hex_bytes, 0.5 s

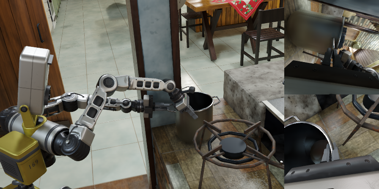R 172 842 1287, 57 82 -7, -13 0 -99, 4. L 43 831 1371, 99 11 -4, 11 -99 1, 8. Camera 1016, -5 48 88, 99 10 0

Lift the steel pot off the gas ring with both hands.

800800800800800800FF27FE8017FD8048047FB7CF
